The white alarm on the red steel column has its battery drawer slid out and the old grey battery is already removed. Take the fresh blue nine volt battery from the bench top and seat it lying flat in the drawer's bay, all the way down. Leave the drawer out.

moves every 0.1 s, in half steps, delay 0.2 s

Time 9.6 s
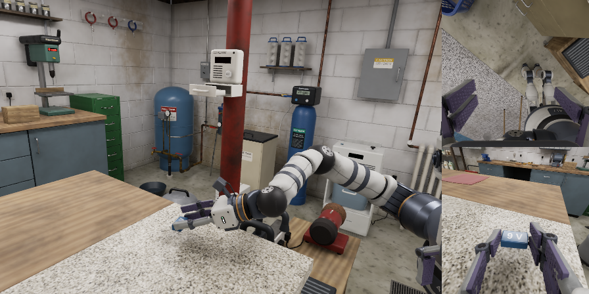C516 R483595407412538529529494595048e575562442 L585578322512599502482500598120e630549287

R571504481500536500500e509504440
R564508480501534502500
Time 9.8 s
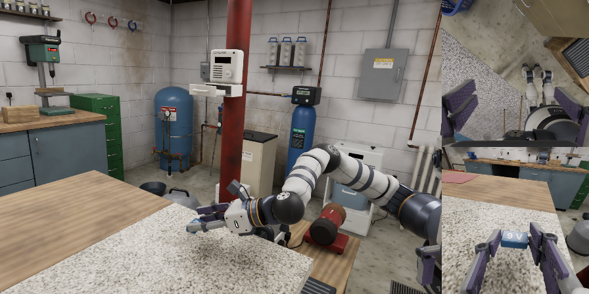C516 R493594404417539540541494591048e576560437 L585578322512599502482500598120e630548287

R556510483503532501500
R545516488503530501500
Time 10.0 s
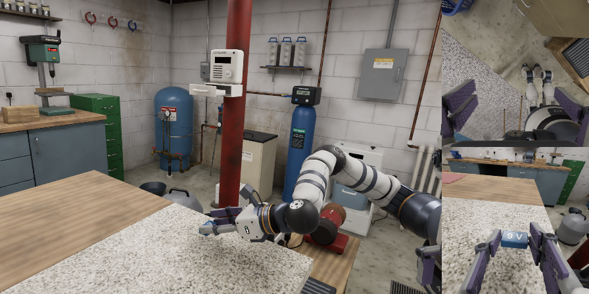C516 R500595402423539550552494585048e577560431 L585578322512599502482500598120e630548287

R531524492501524502500
R517528494501514502500e506514465
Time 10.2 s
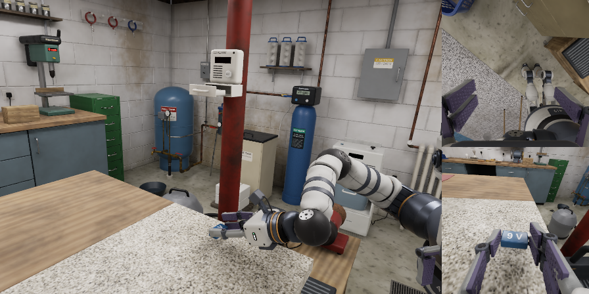C516 R506596400429538559562494578048e578561425 L585578322512599502482500598120e630549287

R508528497500508500500
R504522500
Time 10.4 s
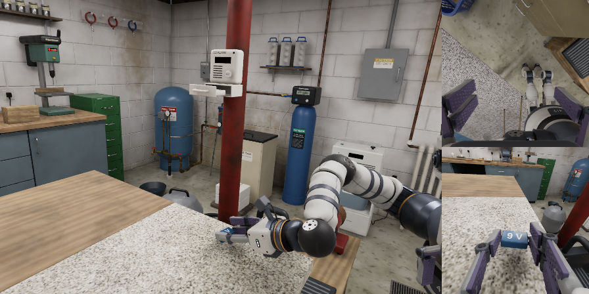C516 R510598399434537566569494572048e579564420 L585578322512599502482500598120e630549287

R500516500
R500508500
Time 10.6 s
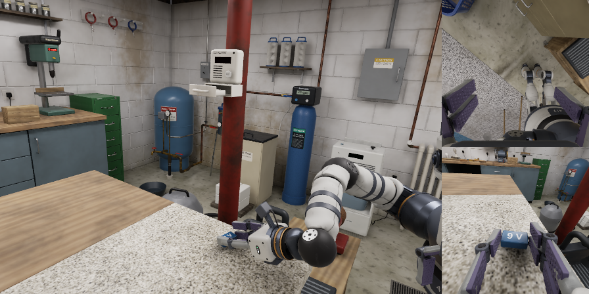C516 R511601399436537568571494570048e579565417 L585578322512599502482500598120e630548287

R500504500500500500518
hold
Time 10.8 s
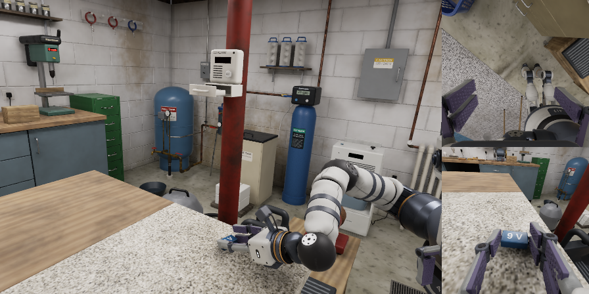C516 R511603399437537568571494570048e579565417 L585578322512599502482500598120e630549287

hold
hold
